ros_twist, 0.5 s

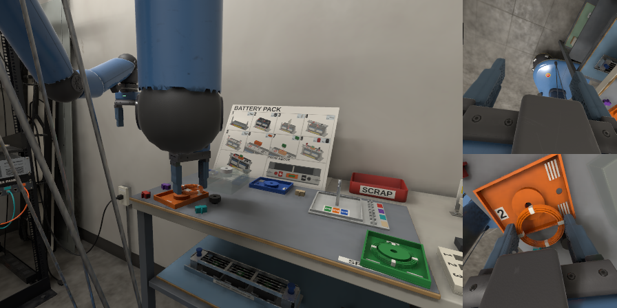R 344 -80 51, 0 -1 -100, 86 -52 0, 66. L 569 307 178, 0 0 -100, 0 -100 0, 94. Base. Camera -188 -376 261, 93 32 -20, 33 -94 3

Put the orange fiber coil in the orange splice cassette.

right_twist: {linear: {x: 0.008, y: 0.052, z: -0.011}, angular: {x: 0.00, y: 0.01, z: 0.02}}
right_gripper: {position: 0.064}
left_twist: {linear: {x: 0.000, y: 0.000, z: 0.000}, angular: {x: 0.00, y: 0.00, z: 0.00}}
left_gripper: {position: 0.094}
cmd_vel: {linear: {x: 0.000, y: 0.000}, angular: {z: 0.000}}
